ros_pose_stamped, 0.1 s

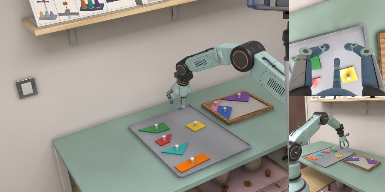R 715 117 83, 38 -2 -92, -66 -70 -26, 47, tips 0 -31 146, 27 16 146, -28 16 146. Base. Camera -688 1005 965, 80 -40 -45, -49 -87 -9
pose: {position: {x: 0.7149, y: 0.1169, z: 0.0831}, orientation: {x: -0.904, y: 0.381, z: -0.184, w: 0.066}}
gripper: {position: 0.0467}
thumb: {thumb_x: 0.0000, thumb_y: -0.0309, thumb_z: 0.1461}
index: {index_x: 0.0271, index_y: 0.0156, index_z: 0.1464}
middle: {middle_x: -0.0275, middle_y: 0.0160, middle_z: 0.1461}
base: {forward: 0.0000, left: 0.0000, turn_left: 0.000}

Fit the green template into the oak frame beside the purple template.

pose: {position: {x: 0.7052, y: 0.1757, z: 0.0791}, orientation: {x: -0.923, y: 0.333, z: -0.184, w: 0.051}}
thumb: {thumb_x: 0.0000, thumb_y: -0.0318, thumb_z: 0.1459}
index: {index_x: 0.0278, index_y: 0.0160, index_z: 0.1462}
middle: {middle_x: -0.0280, middle_y: 0.0160, middle_z: 0.1461}
